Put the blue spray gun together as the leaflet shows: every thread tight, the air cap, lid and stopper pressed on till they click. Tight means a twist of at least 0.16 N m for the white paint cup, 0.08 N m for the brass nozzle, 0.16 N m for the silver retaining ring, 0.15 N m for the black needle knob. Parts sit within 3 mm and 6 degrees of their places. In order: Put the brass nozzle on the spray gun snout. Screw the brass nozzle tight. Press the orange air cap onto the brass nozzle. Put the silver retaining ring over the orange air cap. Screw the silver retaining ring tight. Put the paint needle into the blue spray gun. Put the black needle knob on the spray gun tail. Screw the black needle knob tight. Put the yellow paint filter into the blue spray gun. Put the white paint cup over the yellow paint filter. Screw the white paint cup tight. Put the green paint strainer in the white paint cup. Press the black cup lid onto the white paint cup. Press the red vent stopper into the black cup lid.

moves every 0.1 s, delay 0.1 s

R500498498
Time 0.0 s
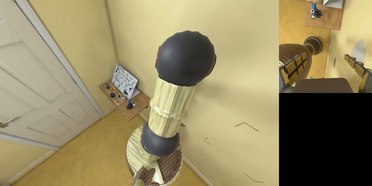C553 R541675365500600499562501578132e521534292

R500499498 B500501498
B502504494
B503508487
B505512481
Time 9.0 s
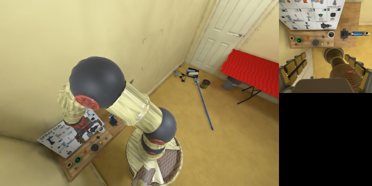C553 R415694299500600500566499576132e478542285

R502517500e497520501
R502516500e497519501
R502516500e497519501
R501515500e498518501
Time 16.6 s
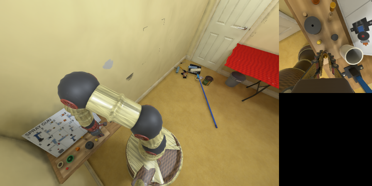C553 R418726305500600500460500592016e457560294

R502483500
R504472503498504502500
R506464507496510503500
R510461515491520505500
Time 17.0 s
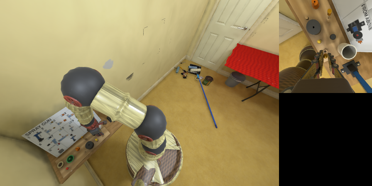C553 R419718306498600498464501593016e463555293

R514462523486528507500
R519466532482530508500
R522469537480527509500
R524472540480518510500
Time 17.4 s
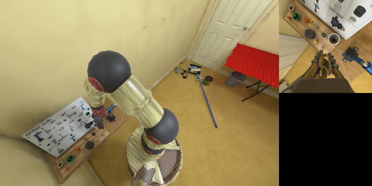C553 R425702317482596480502521598016e481547298

R524473541482509512500
R526476544483501515500
R528478547485494518500
R529480549488489522500
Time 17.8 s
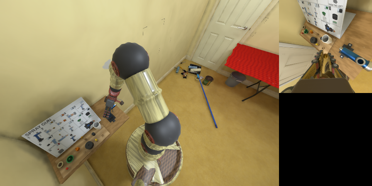C553 R434691335460581458504548588016e493548311

R530482549491486525500
R530487549494484528500
R530493549496484531500
R527502546497486532500
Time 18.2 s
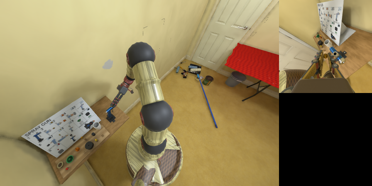C553 R446683357443555439466552579016e501559334

R524511542498489532500
R518522532499491532500
R512533522499493531500
R505538512499496528500
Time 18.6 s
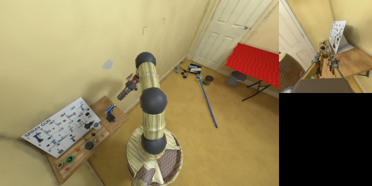C554 R455690374434523428434529570016e507585358

R499537501498498524500
R495530494499499517500
R494517490499499509500
R495506490
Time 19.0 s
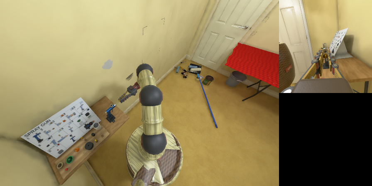C554 R455704375433500426426508567016e508612370

R496501492
R497500495
R498499496
R499499497
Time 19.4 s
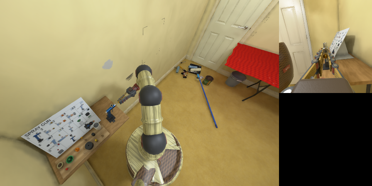C553 R453705374433500426426507567016e506614371

R499499497
hold
R500498498
hold
hold
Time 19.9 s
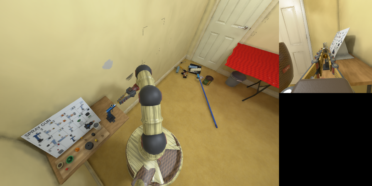C554 R453705373433500426426507567016e506614371

hold
hold
R500498498
R499498497
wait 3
R499498498
R498497496500501501500
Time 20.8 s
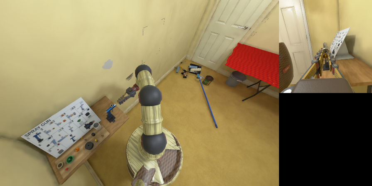C553 R453705373433500426426507567016e506614371

R496496495
R495496494
R494496492500501500500
R493497491
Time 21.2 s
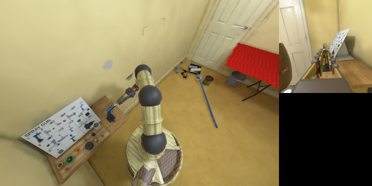C554 R451704371432499426426507567016e505613370

R493498492
R494498493
R496498494
R498498496
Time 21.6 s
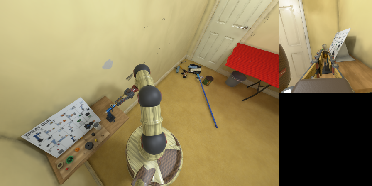C553 R448703368432499427427507568016e503612369

hold
hold
R499498497484500482500
R498498497467500464500
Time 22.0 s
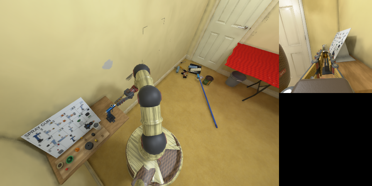C554 R448703368432499427427507568016e503611369

R498499497461500458500
R499499497461500458500
R499499497461500457500
R499499497460500457500
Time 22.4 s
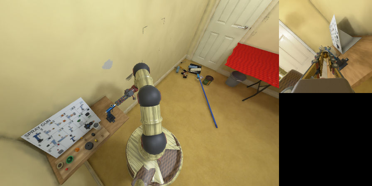C554 R447704368432500427452575545016e502610370

R499499497460500457500
R499498497460500457500
R499498497461500457500
R500498497461500458500
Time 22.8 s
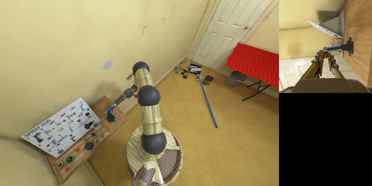C554 R447704368432500426512599489016e502609372

R500498497460500458500
R500498498460500457500
R500498498460500457500
R500498498461500457500
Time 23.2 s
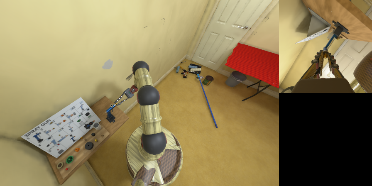C554 R448704368433500426564551442016e502609374

R500498499461500457500
R500498499461500457500
R500498499461500457500
R500498499461500457500
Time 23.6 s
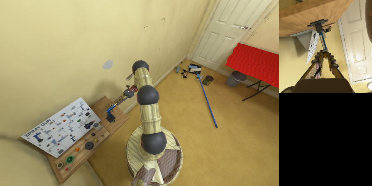C553 R448704368433499425570466438016e501609375

R500498499461500458500
R500498499461500458500
R500498499461500457500
R500498499461500457500
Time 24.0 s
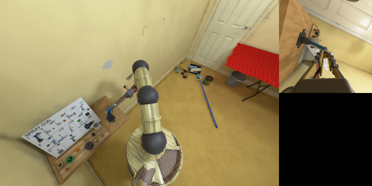C553 R448704368433498426526406479016e501609376

R501498499462500458500
R501498500462500458500
R502498501461500457500
R502498501463500460500
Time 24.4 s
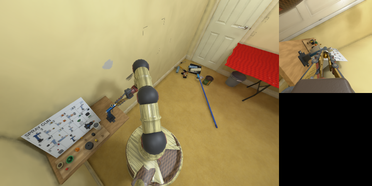C553 R448703368432498426464414535016e502608377

R502498501477500476500
R502498501492500492500
hold
hold
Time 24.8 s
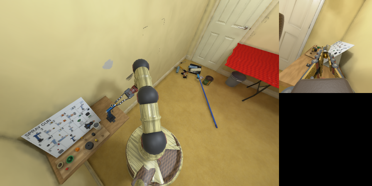C553 R448703368432498427437451560016e502608378

R502498501501500500512
hold
hold
hold
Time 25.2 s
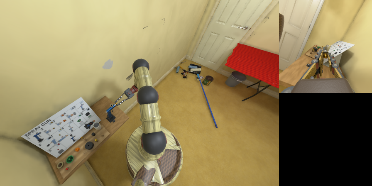C553 R448703368432499427437451560017e502608378

hold
hold
R499498497503500503500
R499499497516500517500
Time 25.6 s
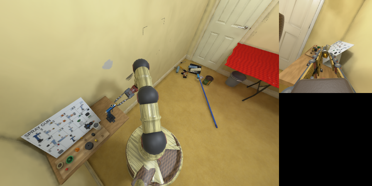C554 R448703368432499427437451560028e502608377

R499499497530499532500
R499499498537499539500
R500498498537500541500
R501498498537500541500
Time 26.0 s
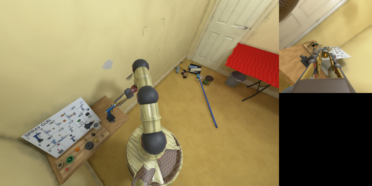C554 R448704368433499426465412533028e501608377

R500498499537501541500
R500498499537501541500
R501499498537500541500
R501499498538500541500
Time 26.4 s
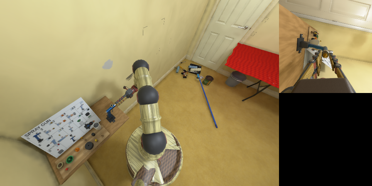C554 R448703368432499426525406478028e502608376

R500498499538500541500
R500498499537500540500
R500499498537500540500
R500499498537500541500
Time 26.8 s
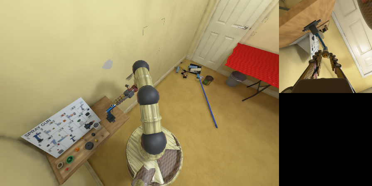C553 R448703368433499426569462438028e502609375

R500498499537500541500
R500498499537500541500
R501498498537500541500
R500499499537501541500
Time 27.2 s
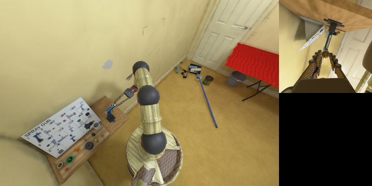C554 R448704368433499426566543439028e502609374

R500499499537501541500
R500498499538500540500
R500498498538500540500
R500499498537500541500
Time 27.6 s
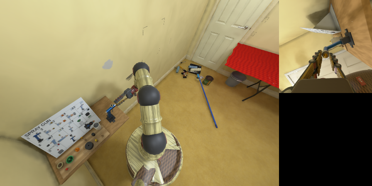C554 R448704368433499426520596480028e502610372

R500499499537500541500
R500498499537500540500
R500498499537501540500
R500498499537501541500
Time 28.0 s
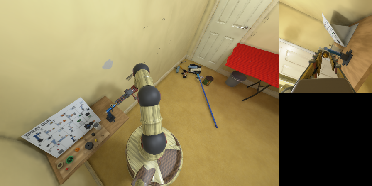C554 R448704368433499426461585534028e502611370

R501498498537500541500
R500498498538500541500
R500498499535501538500
R500498499522500523500
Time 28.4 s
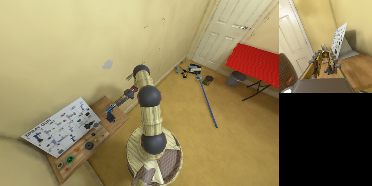C553 R448704368433499426427518566028e503612368

R500499498508500508500
R500498499
hold
hold
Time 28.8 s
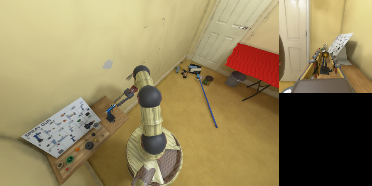C553 R448704368433499426427489567028e503613368

hold
R500499498500500500482
hold
hold
R500498499
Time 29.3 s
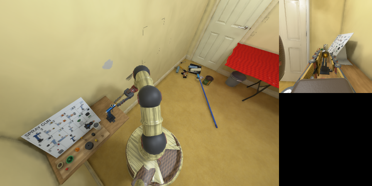C553 R448704368433499426427489567028e503613368

hold
hold
hold
hold
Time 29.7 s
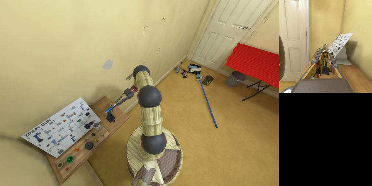C553 R448704368433499426427489567016e503613368

R500498499500500500493
hold
R500498499492500491500
R500498499477500474500
R500498499466500463500
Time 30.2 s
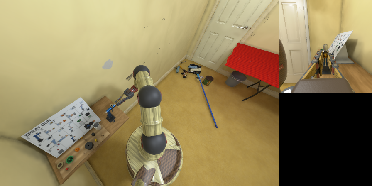C553 R448704368433499426426504567016e503613368

R500498499463500460500
R500498499463500459500
R500498499463500459500
R500498498463500460500
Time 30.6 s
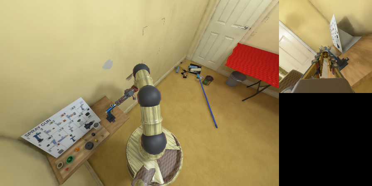C553 R448704368433500426452576543016e502611370

R500498498462500460500
R500498498462500460500
R500498498463500460500
R500498499463500460500
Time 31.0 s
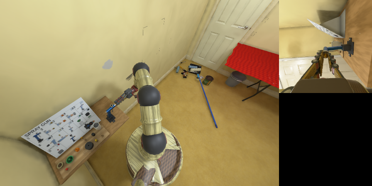C554 R448704368433499426509599490016e502610371

R500498499462500460500
R500498499462500459500
R500498499463500459500
R500498499463500460500
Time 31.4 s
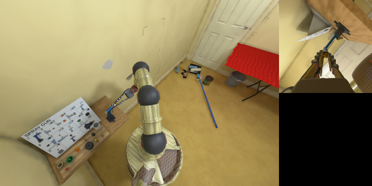C553 R448704368433499426561556444016e502610373

R500498499463500460500
R500497499463500459500
R500497499463500459500
R500498499463500459500
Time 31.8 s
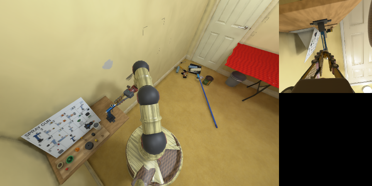C553 R448704368433499426572476435016e502609374

R500498499463500460500
R500498499463500460500
R500498499463500459500
R500498499463500459500
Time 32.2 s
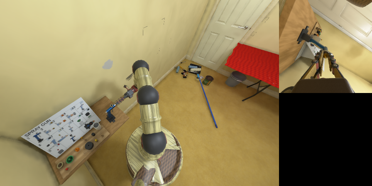C553 R448704368433499426536412469016e501609376

R500498499463500459500
R500498499463500459500
R500498499463500459500
R500498499463500460500
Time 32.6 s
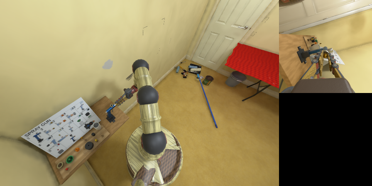C553 R448704368433499426475406524016e501608376

R500498499463500460500
R500498499471500469500
R500498499486500485500
hold
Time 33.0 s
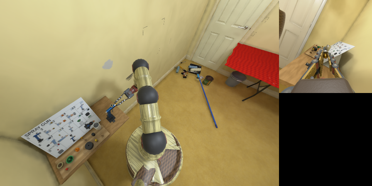C553 R447704368433499426437449558016e501608377

hold
R500498499500500500512
hold
hold
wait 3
